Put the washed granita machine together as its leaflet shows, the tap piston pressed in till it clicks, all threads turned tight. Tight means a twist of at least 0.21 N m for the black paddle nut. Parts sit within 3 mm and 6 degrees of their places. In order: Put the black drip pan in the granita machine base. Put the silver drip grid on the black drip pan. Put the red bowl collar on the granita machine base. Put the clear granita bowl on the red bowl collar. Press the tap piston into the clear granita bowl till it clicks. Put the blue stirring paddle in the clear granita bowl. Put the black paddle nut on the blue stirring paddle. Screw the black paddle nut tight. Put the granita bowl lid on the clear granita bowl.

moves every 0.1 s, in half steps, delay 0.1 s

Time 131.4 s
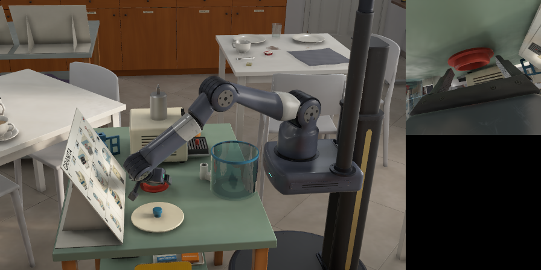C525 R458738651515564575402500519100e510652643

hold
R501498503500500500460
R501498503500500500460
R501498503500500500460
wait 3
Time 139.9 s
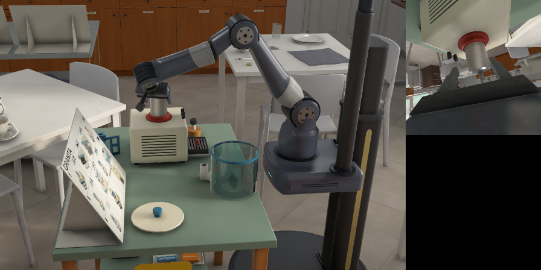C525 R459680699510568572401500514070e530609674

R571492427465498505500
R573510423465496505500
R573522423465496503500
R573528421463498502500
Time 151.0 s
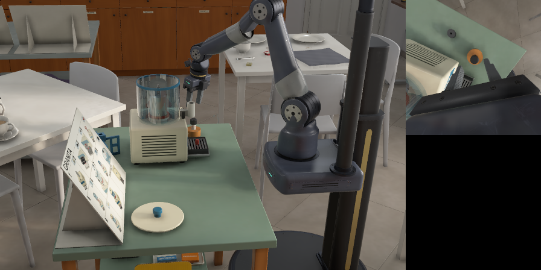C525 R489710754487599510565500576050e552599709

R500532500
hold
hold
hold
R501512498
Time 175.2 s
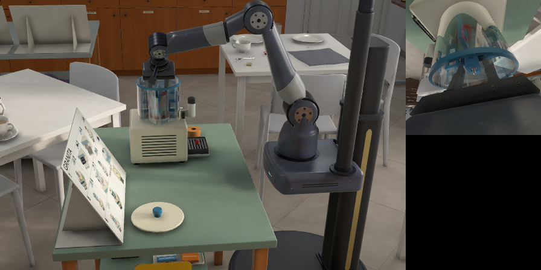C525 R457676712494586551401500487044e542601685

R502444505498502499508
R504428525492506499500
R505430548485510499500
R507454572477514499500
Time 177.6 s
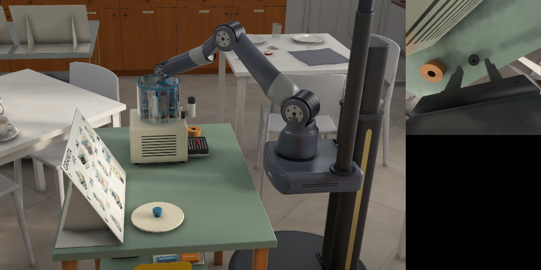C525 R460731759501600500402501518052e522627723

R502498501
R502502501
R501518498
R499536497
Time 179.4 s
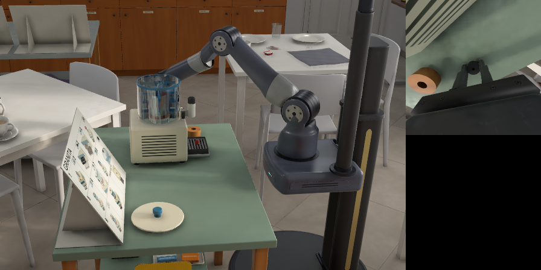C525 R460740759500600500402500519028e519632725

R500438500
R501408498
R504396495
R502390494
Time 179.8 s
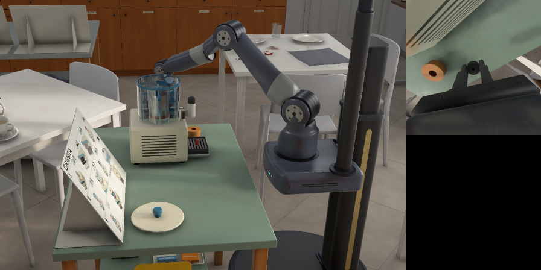C525 R460726759500600500402500519028e522626723

R501388492
R502388488
R501390485
R500390481
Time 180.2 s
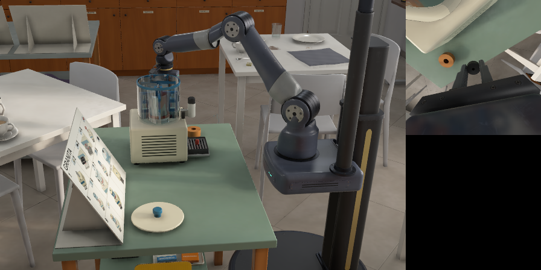C525 R460702757500600500402500519028e529617718

R500394477
R500394470
R498396461
R498402451500498500500
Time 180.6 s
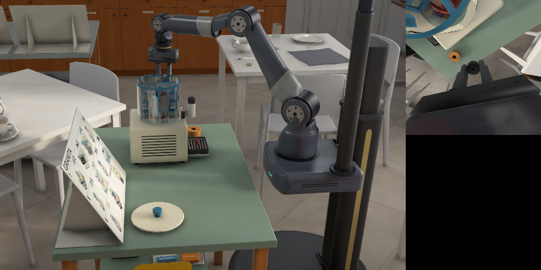C525 R459679751500600500402500519028e534611713

R497410440
R498428425498498499500
R495446410498496499500
R495464397500496500500
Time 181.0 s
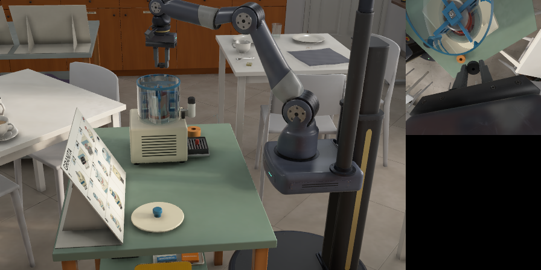C525 R458661737500600500401500517028e537607707

R494480392500496500500
R496504399
R496526408497498501500
R498542438499498502500
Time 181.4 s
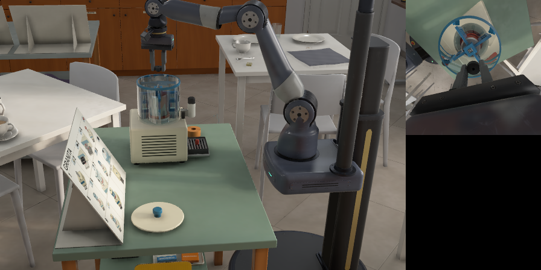C525 R457659715500600500401500515028e539603697

R499546472
R500532494
hold
hold
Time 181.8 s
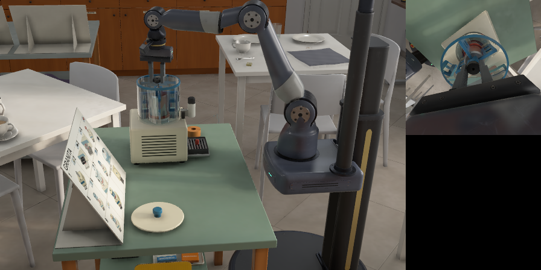C525 R456667708500600500401500514028e540602694

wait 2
R502500505
R503500510
R503502510
R503502510
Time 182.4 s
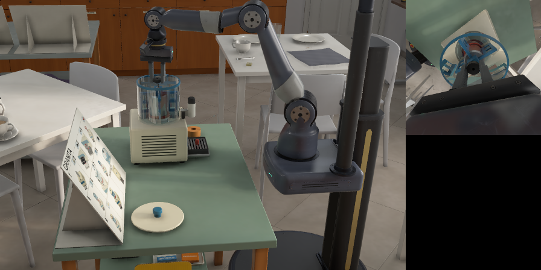C525 R457667709500600500401500514028e540602694

R503502510
R503504510
R502506505
R502508501
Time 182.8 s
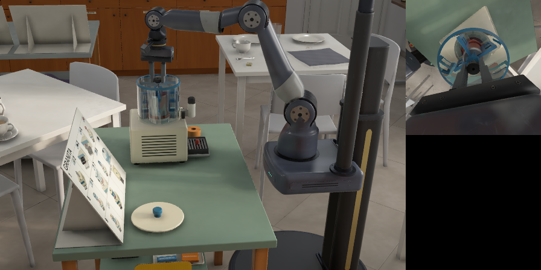C525 R457668711500600500401500514028e540602695

R502510501
R502510501
R502508501
R500508500
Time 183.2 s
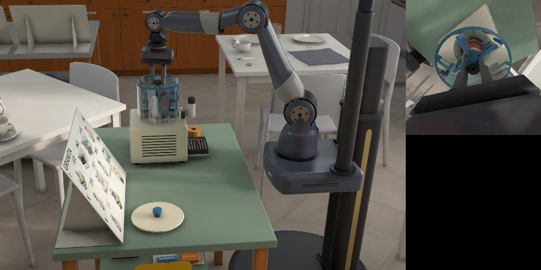C525 R457670712500600500401500514028e540602695

hold
hold
hold
R500500500499546502507
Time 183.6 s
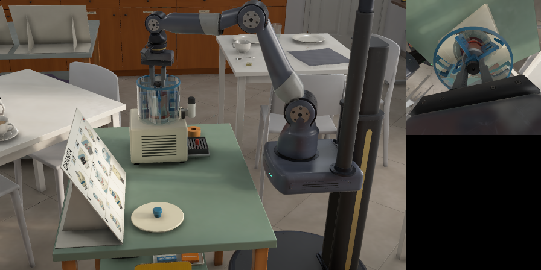C525 R457672712500600500401500514028e539603695

R500500500499592502500
R502498501500608500500
R502498501500610500500
R502498501499610502500
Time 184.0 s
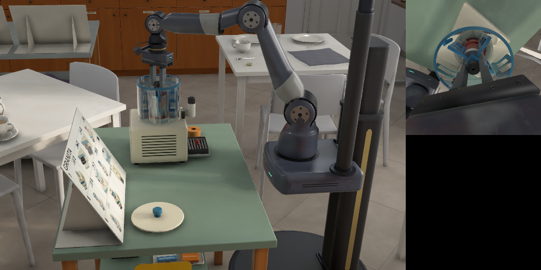C525 R457672712500600500416500555029e539603695

R502498501499610502500
R502498501500610500500
R503498499498610499500
R503498499499610502500
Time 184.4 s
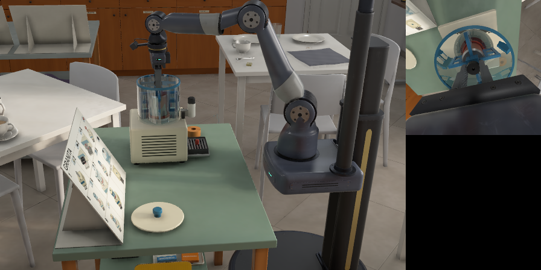C525 R457672712500600500493500600029e539603695

R503498499499608502500
R503498499498610499500
R503498499498612499500
R503498499500610500500
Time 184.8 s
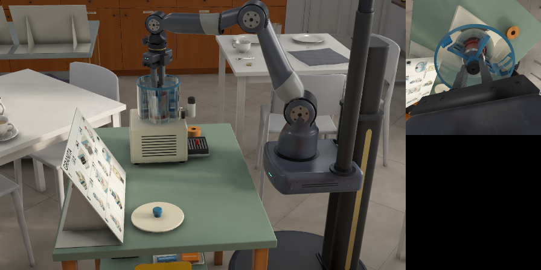C525 R457672712500600500568500573029e539603695

R503498499499610502500
R503498499499608502500
R501498498500610500500
R501498498500610500500
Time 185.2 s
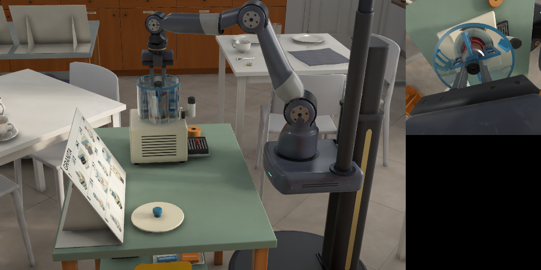C525 R457672712500600500600500500029e540602695

R501498498499610502500
R501498498499610502500
R501498498499610502500
R501498498499612502500
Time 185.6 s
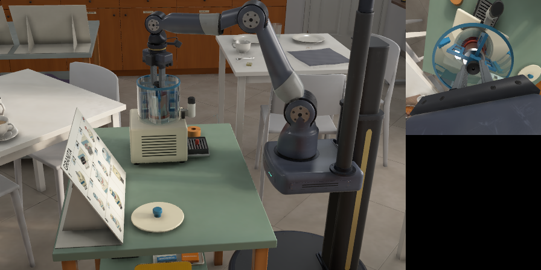C525 R457672712500600500568500427029e539603695

R501498498499602502500
R501498498500562500500
R501498498500522500500
hold
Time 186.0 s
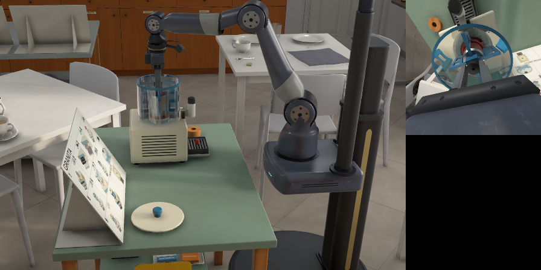C525 R457672712501600500507500400029e539603695

hold
R500496500499454502510
R500496500499408502500
R502498501500390500500
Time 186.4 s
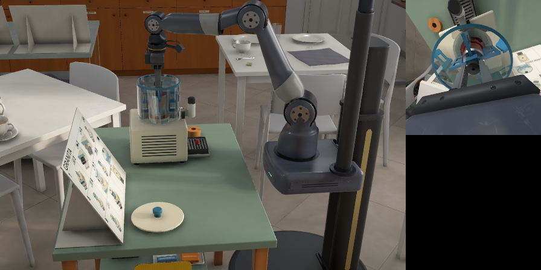C525 R457672712500600500517500401032e539603695

R502500501500390500500
R502500501500390500500
R502498501500392500500
R502498501500388500500
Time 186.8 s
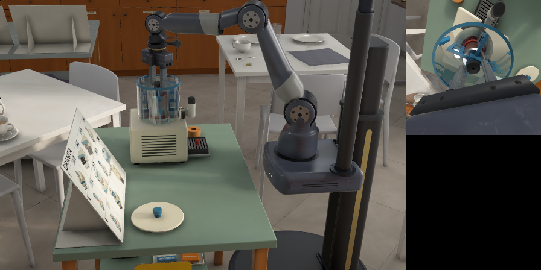C525 R457672712500600500578500437039e539603695

R502498501500388500500
R502500501500390500500
R502500501500388500500
R502498501500390500500
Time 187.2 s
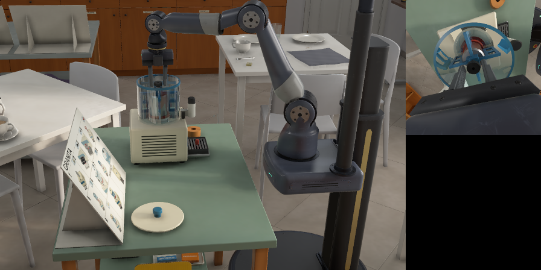C525 R457671712500600500599500515039e539603695

R502498501500388500500
R502498501500390500500
R502500501500390500500
R502500501502390501500
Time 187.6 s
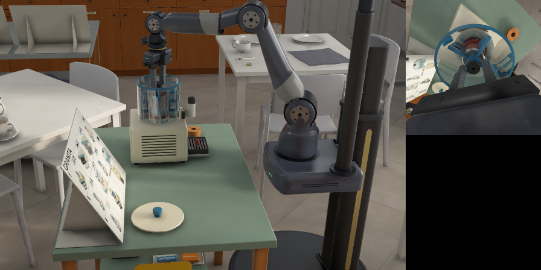C525 R457671712500600500556500583039e539603695

R500498500502388501500
R501498498500390500500
R503498499500390500500
R502500501500390500500
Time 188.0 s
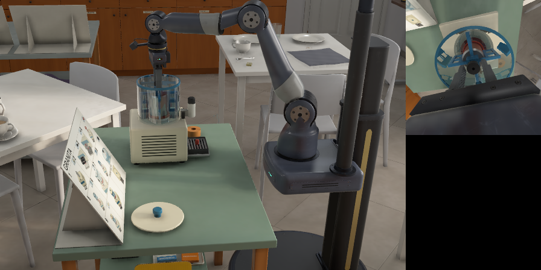C525 R457671712500600500467500594039e539603695

R502498501500390500500
R502500501500388500500
R502498501502388501500
R502498501502390501500
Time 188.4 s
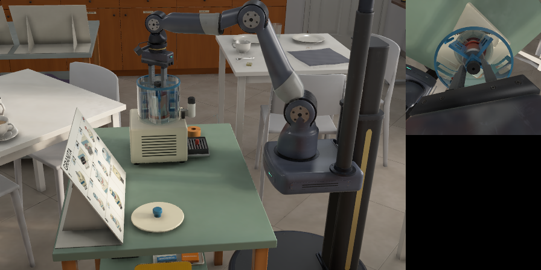C525 R457671712500600500408500539039e540603695

R502498501500390500500
R502500501500390500500
R502500501500390500500
R502498501500390500500
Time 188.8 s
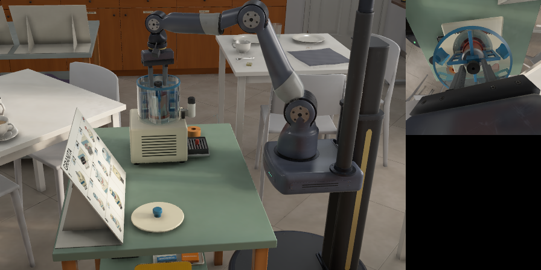C525 R457671712500600500405500469039e540603695

R500498500500406500488
R502498501500482500500
R502500501500562500500
R503498499500602500500
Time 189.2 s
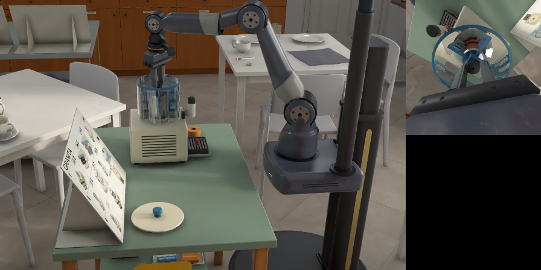C525 R457671712500600500443500418030e539603695

R503498499500610500500
R503498499500612500496
R503498499500612500500
R501498498500610500500
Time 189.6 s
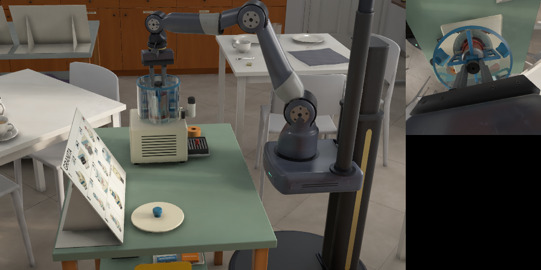C525 R457671712500600500401500484029e539603695

R501498498500610500500
R501498498500610500500
R501498498499612502500
R500498500499612502500
